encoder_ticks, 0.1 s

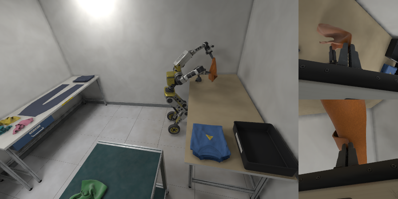R joints 126 18 -114 122 -142 75 112, 498 -4 1037, 94 15 -29, -17 99 -2, 3. L joints 133 11 -89 51 -65 88 53, 526 19 1244, 44 -35 -83, 0 -92 40, 4. Torso joints 299. Base. Camera -172 -1970 1913, -11 84 -54, 99 5 -13
3486,2256,748,3441,429,2903,3318,3,3561,2178,1033,2631,1307,3053,2654,4,299,0,0,2048

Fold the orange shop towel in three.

3511,2275,738,3451,454,2866,3290,0,3561,2177,1037,2627,1310,3059,2636,2,299,0,0,2048
